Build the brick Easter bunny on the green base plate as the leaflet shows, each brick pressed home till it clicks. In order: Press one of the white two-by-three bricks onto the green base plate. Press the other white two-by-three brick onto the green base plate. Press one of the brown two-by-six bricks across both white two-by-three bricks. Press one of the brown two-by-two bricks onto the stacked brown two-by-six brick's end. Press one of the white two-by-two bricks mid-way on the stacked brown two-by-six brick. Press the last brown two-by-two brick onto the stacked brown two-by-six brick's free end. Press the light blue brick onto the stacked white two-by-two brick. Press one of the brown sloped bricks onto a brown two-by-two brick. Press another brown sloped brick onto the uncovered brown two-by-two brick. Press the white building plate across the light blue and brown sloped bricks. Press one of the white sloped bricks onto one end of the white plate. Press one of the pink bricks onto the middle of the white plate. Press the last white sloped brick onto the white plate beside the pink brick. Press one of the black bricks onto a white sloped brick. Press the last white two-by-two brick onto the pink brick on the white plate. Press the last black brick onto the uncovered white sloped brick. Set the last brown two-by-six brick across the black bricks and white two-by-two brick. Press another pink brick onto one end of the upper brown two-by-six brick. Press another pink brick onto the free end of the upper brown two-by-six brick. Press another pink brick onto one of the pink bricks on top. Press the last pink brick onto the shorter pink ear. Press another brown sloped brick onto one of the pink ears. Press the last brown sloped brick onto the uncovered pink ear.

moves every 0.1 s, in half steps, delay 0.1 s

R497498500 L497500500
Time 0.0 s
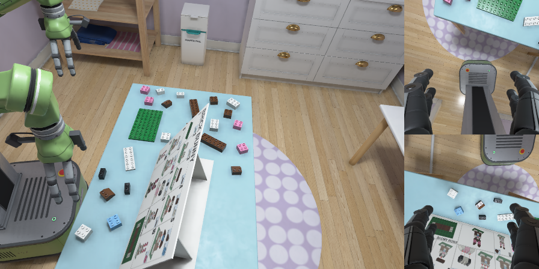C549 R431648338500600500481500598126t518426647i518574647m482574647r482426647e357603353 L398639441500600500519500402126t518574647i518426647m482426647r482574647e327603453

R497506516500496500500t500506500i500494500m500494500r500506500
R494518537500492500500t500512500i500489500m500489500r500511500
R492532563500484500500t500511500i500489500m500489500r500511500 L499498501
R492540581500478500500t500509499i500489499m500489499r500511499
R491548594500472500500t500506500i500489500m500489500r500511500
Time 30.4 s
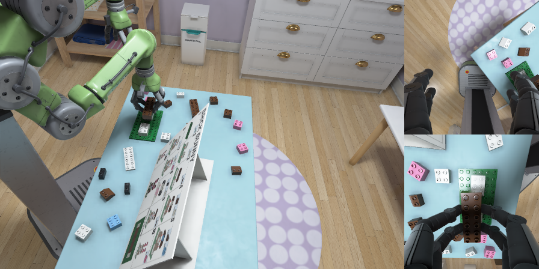C549 R461677427501600500400501505025t519480645i518520646m482520646r482480646e422631367 L431651482500600500573500431126t518574647i518426647m482426647r482574647e369616452

R494550495
R501530499
R503512500
hold
hold
R503506500499500501500
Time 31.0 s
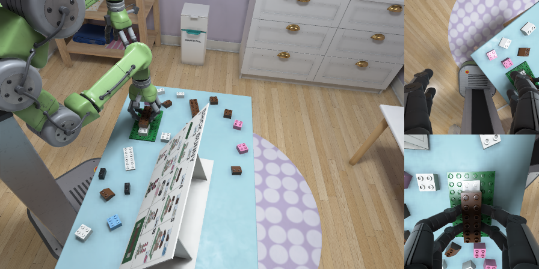C549 R459685426500600500400500507025t519480645i518520646m482520646r482480646e419634363 L431651483500600500573500431126t518574647i518426647m482426647r482574647e369617452

R506508500
R506510500499500501500
R504510498
R504508501
hold
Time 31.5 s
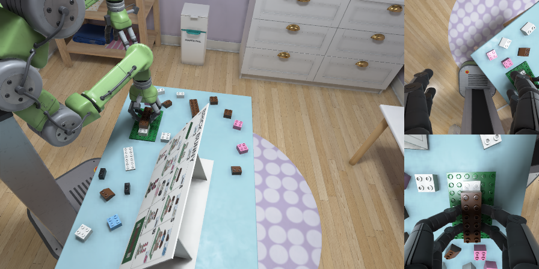C549 R459686426499600499400499507025t519480645i518521646m482520646r482480646e420634363 L431651482500600500573500431126t518574647i518426647m482426647r482574647e369617452

R503504503
R499504501
R501504499
R504508496
R504520498
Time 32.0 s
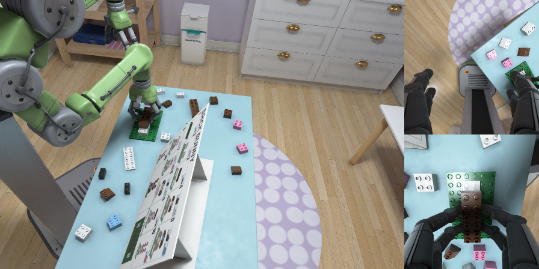C549 R459686426499600499400499507025t519480645i518521646m482520646r482480646e420634363 L431651483500600500573500431126t518574647i518426647m482426647r482574647e369617452

R503534500
R503534500
hold
hold
hold
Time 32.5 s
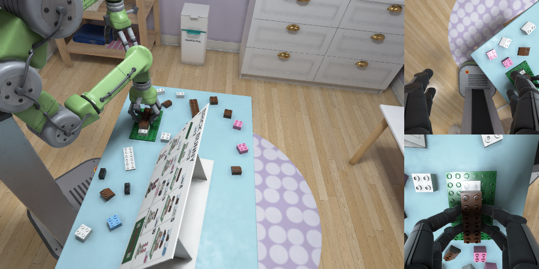C549 R459687426500600500400500507025t519480645i518521645m482520645r482480645e420634363 L430651482500600500573500431126t518574647i518426647m482426647r482574647e369617452

R504518498t500524489i500464482m500464482r500535482 L503512524500496500500t500497500i500503500m500503500r500497500
R503510500t500509497i500486496m500486496r500513496 L497522548500492500500t500492500i500509500m500509500r500491500
R503508500500500500500t500499500i500500501m500500501r500500501 L491532570500486500500t500488500i500512500m500512500r500488500
R504506501t500499500i500501500m500501500r500499500 L487536584500480500500t500489500i500511500m500511500r500489500e495510512
Rt500499500i500501500m500501500r500499500 L483538592501476501500t500492500i500511500m500511500r500489500e497504516
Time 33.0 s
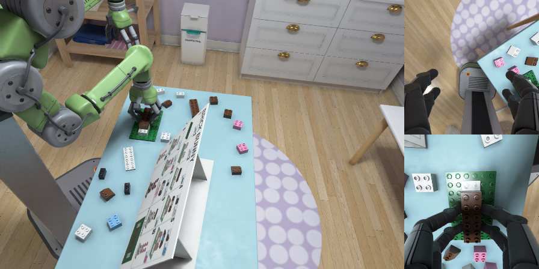C549 R459687426499600500400500507028t519478645i518522646m482522646r482478646e420634363 L429655493500600500578500437112t518564647i518436647m482436647r482564647e370619455

R503502500t500498499i500501499m500501499r500499499e501494487 L483540595501472501500t500494500i500511500m500511500r500489500e501508523
R504484498t500495500i500504500m500504500r500495500e499492489 L483542595500470500500t500495500i500511500m500511500r500489500e498506511
R501464496t500494501i500505500m500506500r500494500 L483542597501470499500t500495500i500511500m500511500r500489500
R492450482500494500500r500495501 L483542597503472500500t500493500i500511500m500511500r500489500
R479448460500488500500i500503501 L483542597503472500500t500492500i500511500m500511500r500489500
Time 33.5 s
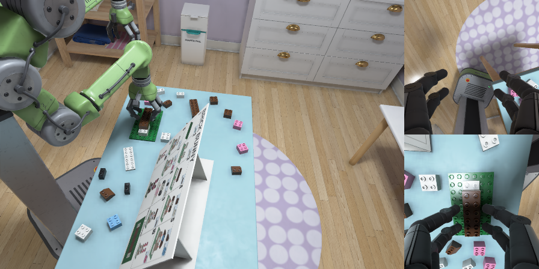C549 R458682426500600500400500507038t519473646i518527646m482527646r482473646e419633363 L423665518500600499591499459086t518554647i518452647m482452647r482548647e374621463

R467458438500480500500 L483542595503474500500t500491500i500512500m500512500r500488500
R459476423499476501500 L484540590503478500500t500491500i500512500m500512500r500488500
R457488416499474501500e475472443 L489532576503482500500t500491500i500511500m500511500r500489500e504520544
R460494419499474501500 L494526558503488500500t500492500i500505500m500505500r500495500
R468496431500480500500 L496516534501494501500t500489500i500504500m500504500r500496500
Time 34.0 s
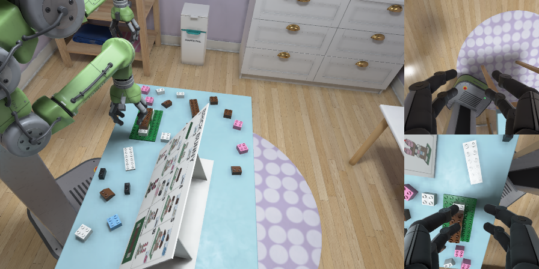C549 R448673408500600500401500487042t519471646i518529647m482529646r482471646e409625348 L419674540500600499598500478056t518541647i518468647m482468647r482532647e379624477

R477498445499486499500 Lt500497500i500506499m500506499r500494499
R491502468 Lt500486497i500523493m500523493r500477493
R502504486499498501500 Lt500496500i500500499m500500499r500499500
Lt500490498i500508498m500508498r500492498
Lt500501501i500488503m500488503r500512503
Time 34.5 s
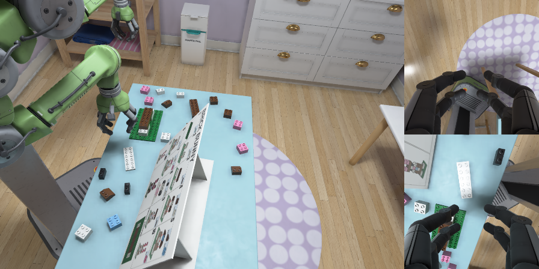C549 R442672399501600500402501479042t519471646i518529647m482529646r482471646e399623339 L418675543500600500598500479032t518528646i518480644m482480644r482520645e380625480

R508502499
hold
L504506501
L506508502t500501500
hold
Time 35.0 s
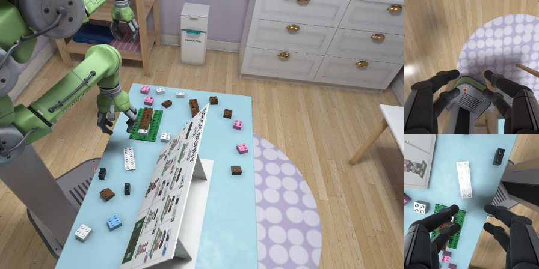C549 R442672399500600500402500479042t519471646i518529647m482529646r482471646e399624339 L418675543500600500598500479041t518528647i518471646m482471646r482529647e380625479

L506504502
hold
hold
B500499498
B499496490
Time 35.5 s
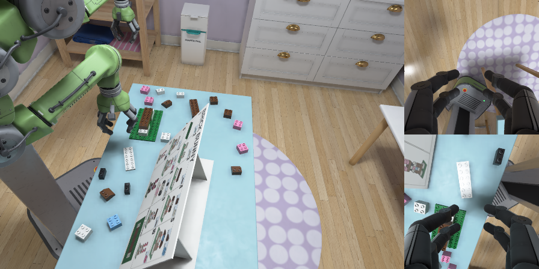C549 R443672399500600500402500479042t519471646i518529647m482529646r482471646e399624339 L419675543500600500598500479042t518529646i518471646m482471646r482529647e380625480

B496491478
B494486465
B491481453
B489477442
B488474433
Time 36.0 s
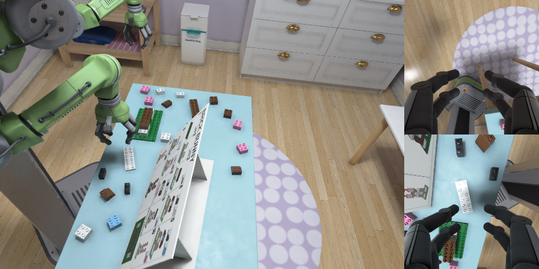C549 R445672385500600500400500490042t519471646i518529647m482529646r482471646e395623332 L438676531500600500595500468042t518529646i518471646m482471646r482529647e390625474

B487471428
B486470424
B485469422
R508500515 B486470422
B486472425
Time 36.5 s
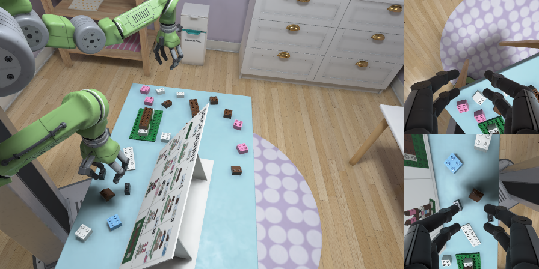C549 R444672351500600500402500517042t519471646i518529647m482529646r482471646e386625314 L476675494500600500583500444042t518529646i518471646m482471646r482529647e416625455

B486474431
B488476438
R503500500 B490479448
B493483459
B495489473
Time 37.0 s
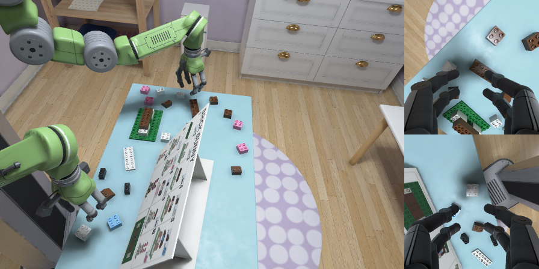C549 R435672324500600500409500541042t519471646i518529647m482529646r482471646e368625299 L500675454500600500567500426042t518529646i518471646m482471646r482529647e434625428

B498495486
hold
hold
R506502500
hold
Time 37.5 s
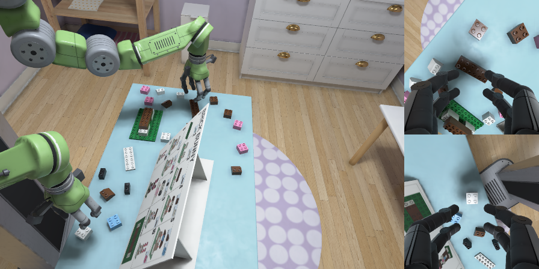C549 R434672322500600500410500543042t519471646i518529647m482529646r482471646e367625298 L503675451500600500565500424042t518529646i518471646m482471646r482529647e436625425

hold
hold
hold
hold
R506514500 L519512514500512500500
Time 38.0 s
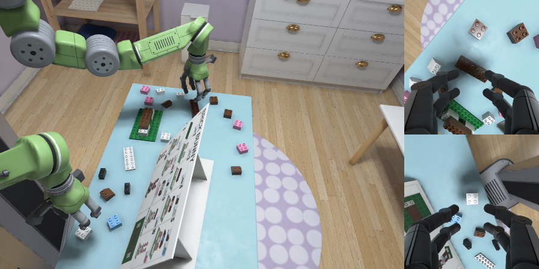C549 R434672322500600500410500543042t519471646i518529647m482529646r482471646e367625298 L503675451500600500565500424042t518529646i518471646m482471646r482529647e435625425

R506530502 L534520525500526500500
R506542502 L547528534500540500500
R506548502 L552530538500548500500
R504544501 L554530542500552500500
R504534501 L552532541501550499500
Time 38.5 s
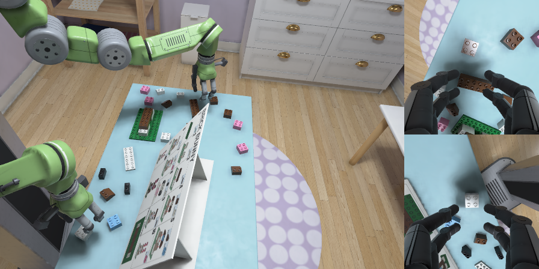C549 R434681323500600500410500543042t519471646i518529647m482529646r482471646e367628297 L512680458499600500539500408042t518529646i518471646m482471646r482529647e444622430

R503520500 L545530534501538499500
Re479490479 L533528524501524499500
R504502498 L519518514500512497500
L510512506
hold
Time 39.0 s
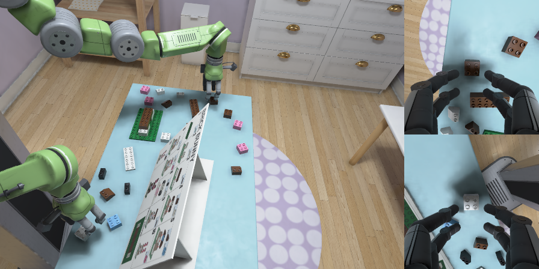C549 R434684323500600500410500543042t519471646i518529647m482529646r482471646e366629296 L519684464500600500515500401042t518529646i518471646m482471646r482529647e452617435

hold
L509506502
hold
hold
hold
hold
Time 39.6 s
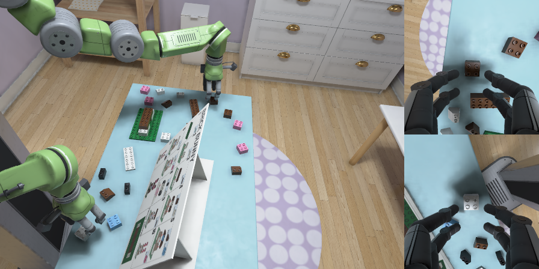C549 R434684323500600500410500543042t519471646i518529647m482529646r482471646e366629296 L519684464501600500515500401042t518529646i518471646m482471646r482529647e452617435

L506526502
L504544501501502501500
L507548501
L509540502t500498500i500502500m500502500r500497500
L509530502t500492500i500508500m500508500r500492500
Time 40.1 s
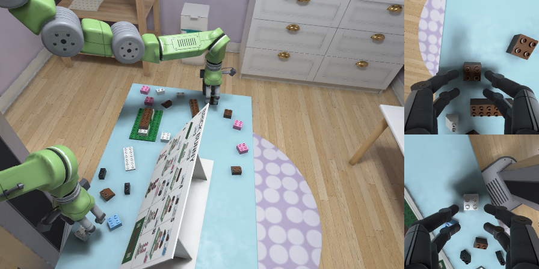C549 R434684323500600500410500543042t519471646i518529647m482529646r482471646e366629296 L519691464500600500514500401042t518529646i518471646m482471646r482529647e453618435

L509518502t500488500i500512500m500512500r500488500
Lt500492498i500512497m500512497r500488497
Lt500501500i500499500m500501500r500499500
Lt500501500i500499500m500502501r500498501
L507504504t500486496i500518494m500515495r500485495
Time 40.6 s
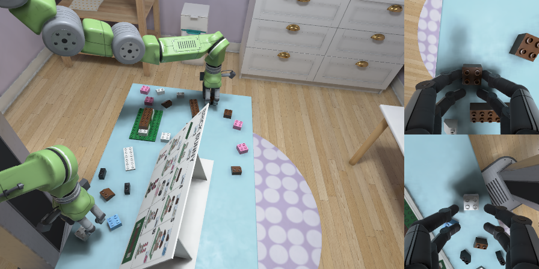C549 R434684323500600500410500543042t519471646i518529647m482529646r482471646e366629296 L519693464500600501514501401030t518523646i518477646m482482645r482518646e453619435

L506486502t500472488i500537482m500534482r500466482
L503466497499498501500t500464480i500548469m500543470r500457469
L486450482499488501500t500467482i500546472m500529480r500470479
R504502498 L464446468499478501500t500468484i500545474m500527483r500473483
L442456451500466500500t500470485i500544475m500526484r500474484
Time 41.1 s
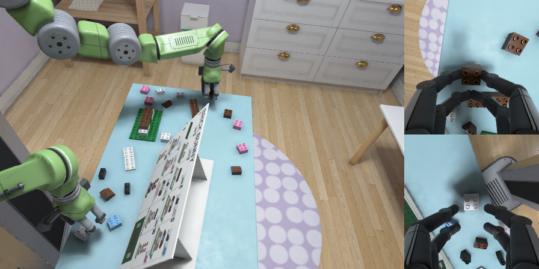C549 R434684323500600500410500543042t519471646i518529647m482529646r482471646e366629296 L514683461500600500522500402025t518519646i518479646m482495641r482505641e447620432

L430470438500456503500i500543476m500525484
L424482432500448503500t500471486i500542477m500524485r500475484
L425484434500444503500t500472487i500541478m500523486r500476485
L424486432499442501500t500473487i500540479m500522487r500477486
L424486432497440503500t500474488i500539480r500478487
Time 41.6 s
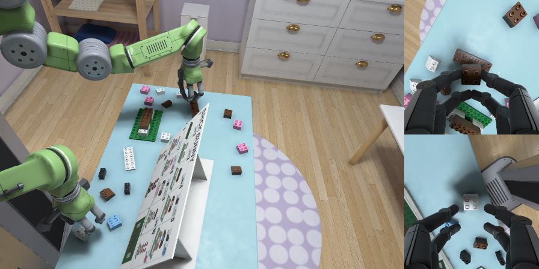C549 R433684323500600500410500543042t519471646i518529647m482529646r482471646e367629296 L496676445501600501558500419025t518519646i518478646m482495641r482505641e430627423

L422486434497438503500m500521487r500479487
L422486434499438504500i500538481m500521488r500479488
L422486434500440503500t500475489
L422488434499444501500m500520489r500480488
L421492432499448501500i500537482e387492477
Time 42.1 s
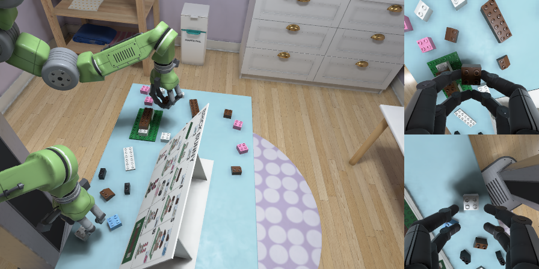C549 R434684323500600500410500543042t519471646i518529647m482529646r482471646e367629296 L475670428501600501592499461025t518519646i518479646m482495641r482505642e409630414

Re477484477 L424500435499454504500e390488485
L437526447499464504500t500476489i500536483m500519489r500481489
L455552460497474503500
L476558479499486501500t500476490i500535484m500518490r500482490
L494548495
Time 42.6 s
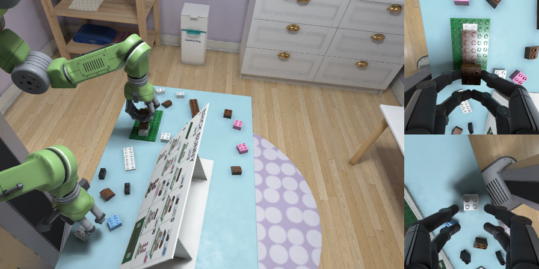C549 R433684323500600500410500543042t519471646i518529647m482529646r482471646e367630296 L458676414500600500600500493025t518520646i518478646m482495642r482505642e388634411

L503530500
Lt500477490i500534484m500517491
Lt500478491i500533485r500483491
Lt500479491i500532486m500515492r500485492
Li500531486
Lt500480492m500514493r500486493
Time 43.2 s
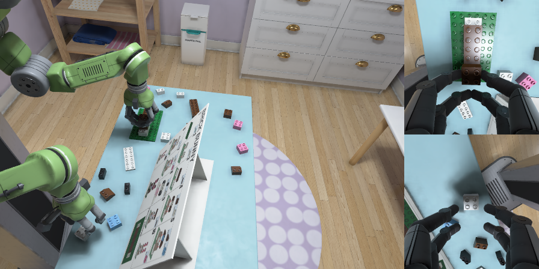C549 R433684323500600500410500543042t519471646i518529647m482529646r482471646e367630296 L458680414500600500600500493025t518520646i518478646m482495642r482505642e388636411

L503506503i500530487
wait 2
Lm500513493r500487493
Lt500481492i500529487
Li500529488m500512494
hold
L504508501499502501500
L504510501
L504512501
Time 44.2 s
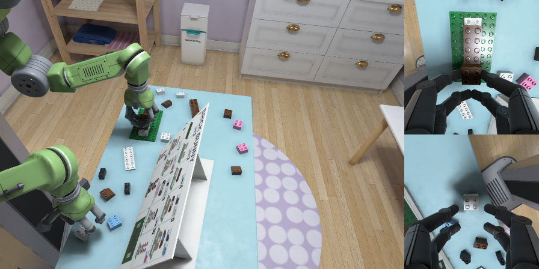C549 R434684323500600500410500543042t519471646i518529647m482529646r482471646e367630296 L458680414499600500600501492025t518520646i518478646m482494642r482505642e388636411

hold
L501506499
hold
L506504500
L507504501
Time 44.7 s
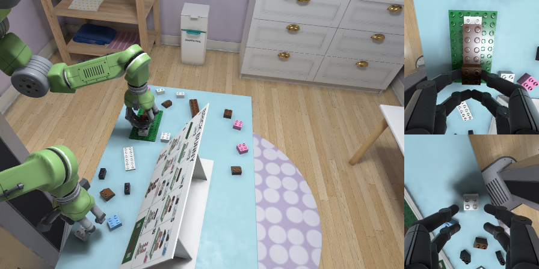C549 R434684323500600500410500543042t519471646i518529647m482529646r482471646e367630296 L458681414499600500600501492025t518520646i518478646m482494642r482505642e388636411

L504504504
L502510504
L501522501
L501526499
Lt500480492i500530487m500513493r500486493
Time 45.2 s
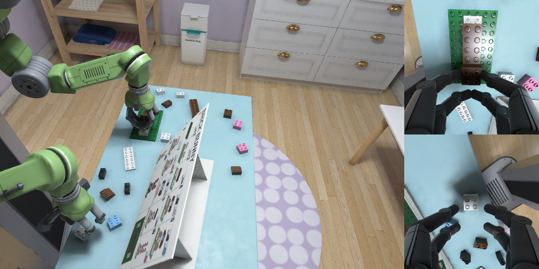C549 R433684323500600500410500543042t519471646i518529647m482529646r482471646e367630296 L458683414500600500600500492025t518519646i518478646m482494642r482505642e388637411

Li500532486m500515492r500485492
Lt500479491m500516491r500484491
L500516500496500502500i500533486
hold
Li500533485
L501514501499500501500t500489496i500518494m500508496r500491496
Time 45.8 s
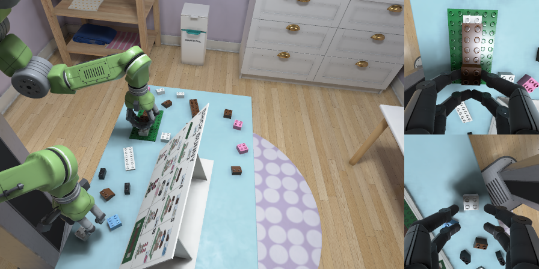C549 R433684323500600500410500543042t519471646i518529647m482529646r482471646e367630296 L458683414500600500600500492025t519519646i518478646m482495642r482505642e388637411

L501510501t499500500i500501500m500501500r500499500
L503506503t500501500i500499500m500499500r500501500
L503506503499500501500t500501500i500499500m500499500r500502500
L504504501t500502500i500499500m500498500r500502500
L503502500t500502500i500498500m500498500r500502500
L503488500t500509500i500492500m500485502r500515502
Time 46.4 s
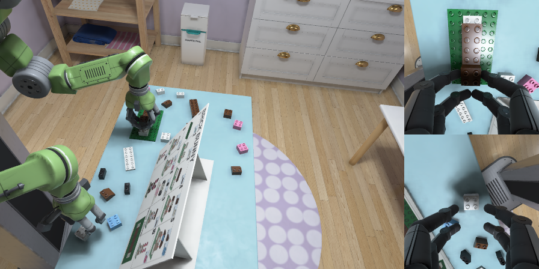C549 R434684323500600500410500543042t519471646i518529647m482529646r482471646e367630296 L458683414499600500600501492031t518522646i518475646m482492642r482508643e388637411

L503466497m500483503r500518503
L507448477500498500500t500505500i500496500m500484503r500517503
L511440448i500501500m500490502r500510502
L517442424500496500500m500494501r500505501
Re476482479 L519452407500494500500e505462510
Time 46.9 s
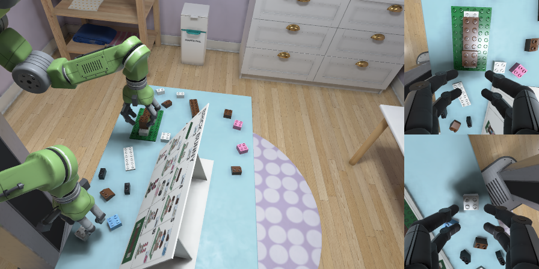C549 R433684323500600500410500543042t519471646i518529647m482529646r482471646e367630296 L459670407500600500600500494044t518530646i518470647m482474646r482527646e390633412

Re476484479 L522458399499494501500r500502500e513456506
Re476484479 L525460396499494501500e523454499
Re476484479 L529462398499494501500e531462490
L534462399497494500500
L536462399499494499500
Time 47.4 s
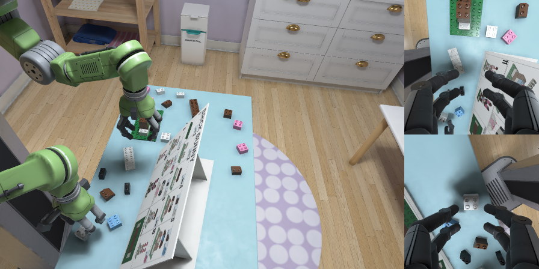C549 R434684323500600500410500543042t519471646i518529647m482529646r482471646e367631296 L465658381499600501600501499043t518529646i518471647m482472646r482529646e401623410

L538462397499494499500
L533464396499494499500
L529464395497492500500
L523466392497492500500
Re478470480 L520468393499492499500
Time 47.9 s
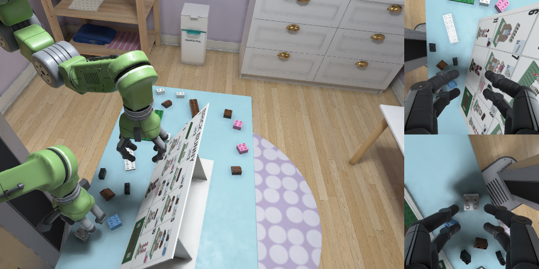C549 R434684323500600500410500543042t519471646i518529647m482529646r482471646e367631296 L472648353499600501600501506043t518529646i518471647m482472646r482529646e418614398

L516470391499492499500
L512470390499492499500
Re475480480 L509470390497492500500e514456433
Re475482480 L508470392497492500500e512448433
R506500500e475484480 L508470392499492499500e509444430
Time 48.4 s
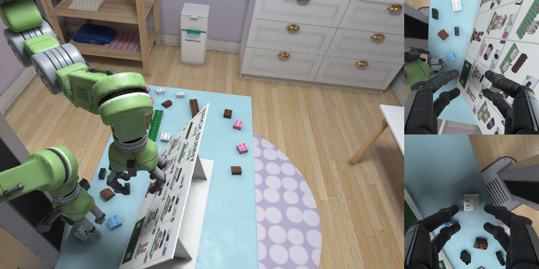C549 R433684323500600500410500543042t519471646i518529647m482529646r482471646e367631296 L474638325499600501599501513043t518529646i518471647m482472646r482529646e429604380

Re478472480 L506470391499492499500e506444427
L506462393496492499500e505444425
L505448401496492499500
L508430422497492497500
L511412454499492499500
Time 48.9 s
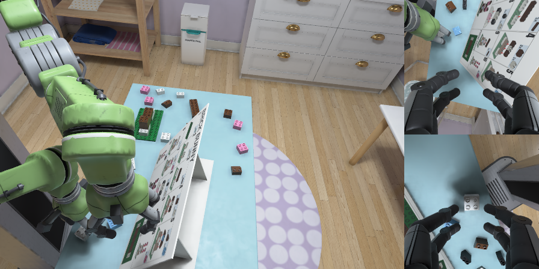C549 R434684323500600500410500543042t519471646i518529647m482529646r482471646e367631296 L474627298499600501598501520043t518529646i518471647m482472646r482529646e436589360

L534420492497490500500
L567448524497490500500
L591484548499492499500
L599508561500492500500
L593520569500490500500
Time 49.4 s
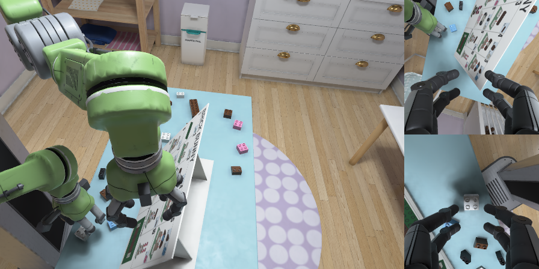C549 R434684323500600500410500543042t519471646i518529647m482529646r482471646e367631296 L488613301500600500596500528043t518529646i518471647m482472646r482529646e444575357

L584518577500490500500
L572514588500492500500
L562508595500492500500
R503512500 L557506599501490499500
R503530500499498501500 L554506602501490499500
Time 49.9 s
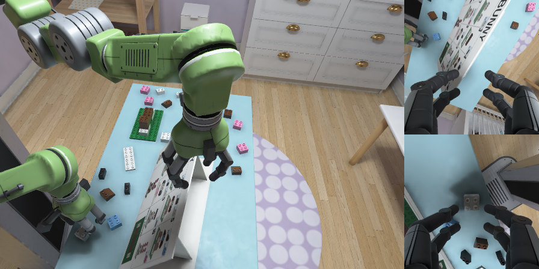C549 R434684323500600500410500543042t519471646i518529647m482529646r482471646e367631296 L507615324499600499593501536043t518529646i518471647m482472646r482529646e453577368

R503540500 L554506602500490500500
R506538500 L554506602500490500500e496504550
R504530498t500504500i500494500m500495500r500505500e473480482 L554506602501492501500e496504547
R503518500t500510500i500488500m500490500r500511500e475474480 L553510603503492500500e496500547
Rt500511500m500489500r500511500 L556512600501490499500
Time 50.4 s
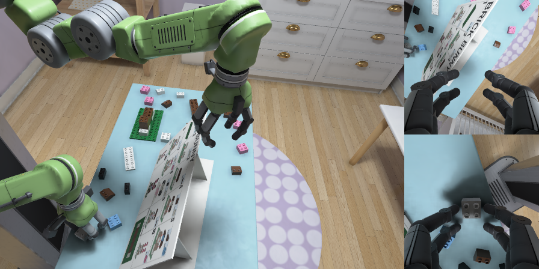C549 R434693323499600500409500542038t519473646i518527647m482527646r482473646e367632296 L519616351500600499590501544043t518529646i518471647m482472646r482529646e458580382

Rt500503499i500494498m500494499r500506498 L556526600501490501500
Rt499515494i500476490m500479492r500521491 L558532597500492500500
Rt499527486i500460477m500465480r500535479 L557544596500492500500
R506492502t500533482i500455471m500461475r500539475 L544550595501490499500
R506472505m500473482r500526483 L521554596501490499500
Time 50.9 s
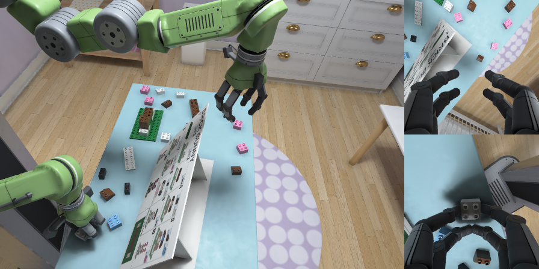C549 R433693323500600500409500542025t518479646i518520646m482506640r482495639e366631295 L532623377499600499586501551043t518529646i518471647m482472646r482529646e464583395

R511458523500498500500t500535482i500454470m500472481r500528482 L497556599500490500500
R517454553500496500500t500534482i500453470 L478554598500492500500
R526458579500494500500 L466552596501492501500
R527464593499492501500 L459552592501492501500
R526468600499490501500 L454552591501492501500
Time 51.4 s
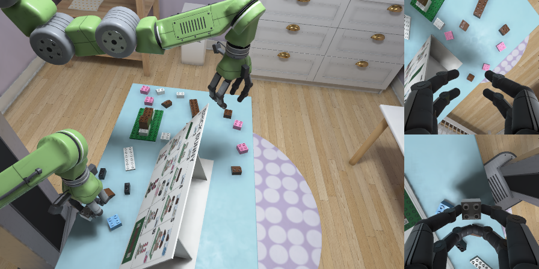C549 R437682335500600500408500539025t519480645i518520646m482506640r482496640e379635289 L526636403500600500582500558043t518529646i518471647m482472646r482529646e458595407

R526468603501490501500 L449552588501492501500
R526468603501490501500 L443550586501490501500
R525468602501490501500 L440550583501490501500
R526470603501488501500 L437550580500492503500
R529476603503488500500 L434552575500492503500
